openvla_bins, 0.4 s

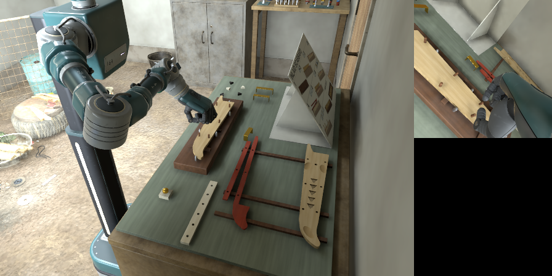R -18 -47 1082, 4 80 60, 99 3 -10, 6, tips 18 32 107, 18 62 108, 7 44 74, -10 40 66, -21 39 59. Base. Camera 700, -4 -81 -59

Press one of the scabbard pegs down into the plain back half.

137 122 137 131 173 163 17 128 128 128 128 128 128 128 128 128 128 128 128 128 128 128 128 128 128
